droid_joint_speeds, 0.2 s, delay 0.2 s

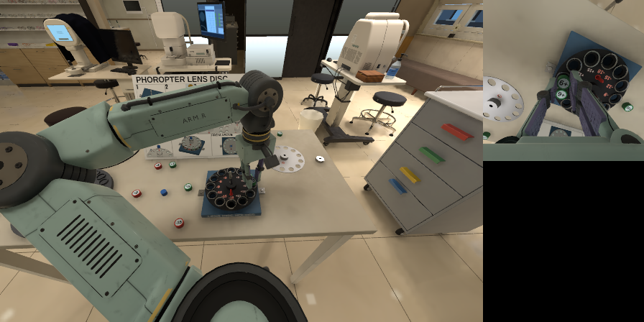R joints -64 111 65 128 -122 -96 -94, 548 -44 70, 0 0 -100, -40 92 1, 22. Torso joints 550. Base. Camera 239 -2 434, 72 -2 -69, -3 -100 0

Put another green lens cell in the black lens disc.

[0.01, 0.00, 0.02, 0.01, 0.01, 0.01, -0.01, 0.90, 0.000, 0.000, 0.000, 0.00]
